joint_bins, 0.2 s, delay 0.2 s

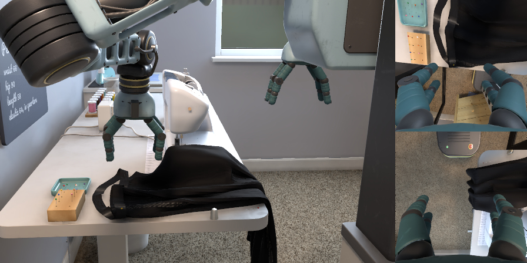R joints 70 13 -78 96 71 -99 -10, 410 22 242, 0 0 -100, 0 100 0, 112, tips 19 -66 131, 19 66 131, -19 66 131, -19 -66 131. L joints -44 57 25 129 -127 83 -64, 308 400 148, 11 4 -99, 9 -100 -3, 81, tips 19 48 131, 19 -50 132, -19 -50 132, -19 50 132. Torso joints 767. Camera -519 335 425, 96 -8 -27, -8 -100 1

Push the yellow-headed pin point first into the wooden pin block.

128 128 128 128 128 128 128 255 128 128 128 128 128 128 128 128 128 128 128 128 115 107 124 131 99 104 136 92 128 121 123 128 137 121 128 137 121 128 119 121 128
